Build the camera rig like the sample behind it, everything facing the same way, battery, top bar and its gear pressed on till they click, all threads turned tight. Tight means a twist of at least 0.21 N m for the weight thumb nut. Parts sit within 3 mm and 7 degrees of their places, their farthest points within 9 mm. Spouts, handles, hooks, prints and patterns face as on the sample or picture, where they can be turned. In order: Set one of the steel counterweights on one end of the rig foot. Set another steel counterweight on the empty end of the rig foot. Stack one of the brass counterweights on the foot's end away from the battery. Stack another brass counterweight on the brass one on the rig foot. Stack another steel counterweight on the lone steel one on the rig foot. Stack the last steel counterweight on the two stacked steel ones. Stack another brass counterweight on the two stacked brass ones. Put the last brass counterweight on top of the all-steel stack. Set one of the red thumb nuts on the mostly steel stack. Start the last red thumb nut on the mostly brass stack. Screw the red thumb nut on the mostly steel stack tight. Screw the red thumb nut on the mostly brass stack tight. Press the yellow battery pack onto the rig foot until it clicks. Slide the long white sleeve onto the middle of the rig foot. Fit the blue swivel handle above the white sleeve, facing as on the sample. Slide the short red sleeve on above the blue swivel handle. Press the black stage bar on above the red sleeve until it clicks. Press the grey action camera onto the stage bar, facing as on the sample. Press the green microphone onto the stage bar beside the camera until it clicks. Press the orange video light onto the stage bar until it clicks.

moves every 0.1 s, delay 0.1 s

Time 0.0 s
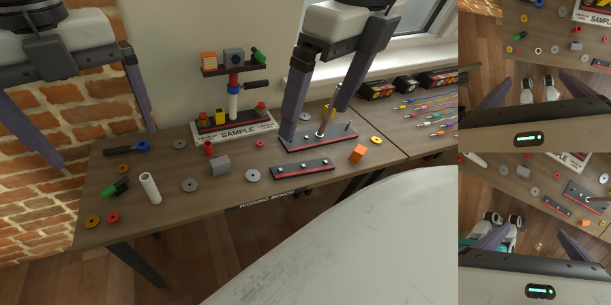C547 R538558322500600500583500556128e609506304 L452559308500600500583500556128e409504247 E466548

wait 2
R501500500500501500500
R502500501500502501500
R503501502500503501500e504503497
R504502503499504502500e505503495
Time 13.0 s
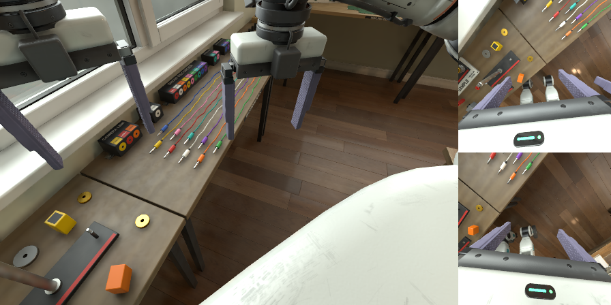C547 R518569328500600500597500524128e590522326 L452559308500600500583500556128e409504247 E466548

B510501575
B509501571
B509500567
B508500562
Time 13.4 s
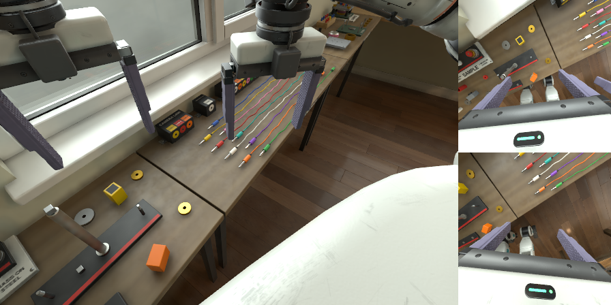C547 R518569328500600500597500524128e590522326 L452559308500600500583500556128e409504247 E466548

R501500500 B507500557
B506500551
B506500545
L501500501 B505501538
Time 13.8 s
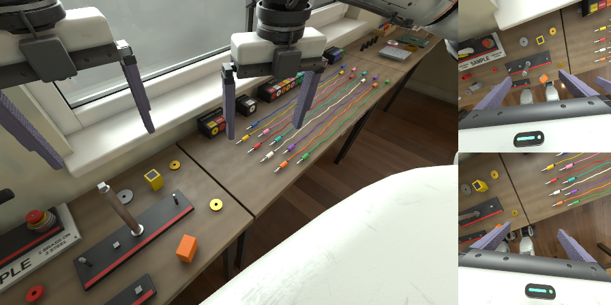C547 R518569328500600500597500524128e590522326 L452559308500600500583500556128e409504247 E466548

B504501531
B503500523
R501500500 B502499516
R502500500 L502500500 B501500509
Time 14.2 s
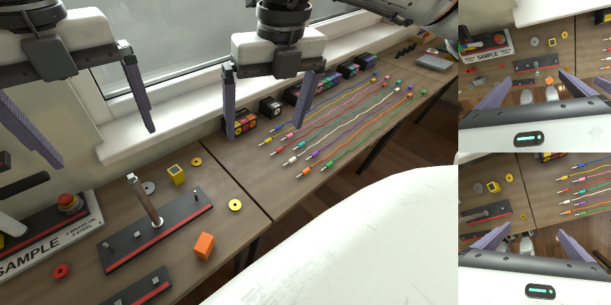C547 R518569328500600500597500524128e590522326 L452559308500600500583500556128e409504247 E466548

L501500500
hold
hold
hold
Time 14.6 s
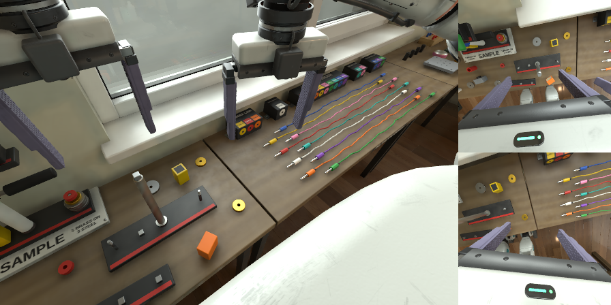C547 R518569328500600500597500524128e591522326 L452559308500600500583500556128e409504247 E466548

hold
E502500
E516502
E543505
E577508
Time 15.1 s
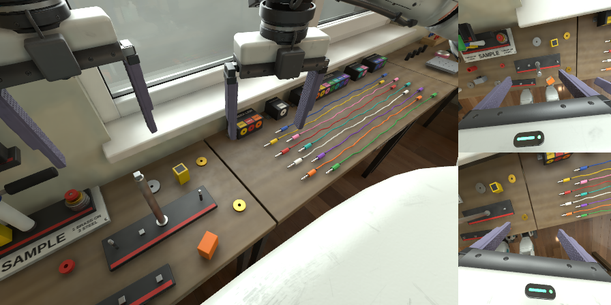C547 R520569328500600500597500522128e592522324 L453559309500600500584500555128e410504249 E467548

E607511
E630513
E640515
E638515
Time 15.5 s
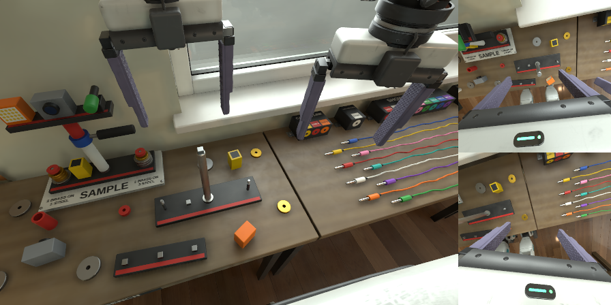C550 R557568313500600500598500482128e622521281 L488558322500600500598500517128e425503284 E490550

E622513
E595510
E559506
hold
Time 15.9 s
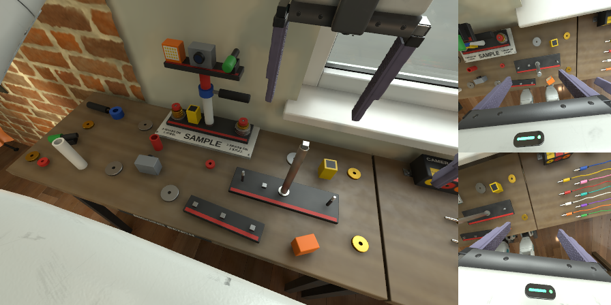C553 R591567276500600500577500437128e632520217 L534557317500600500595500468128e460502315 E519553

hold
hold
hold
hold
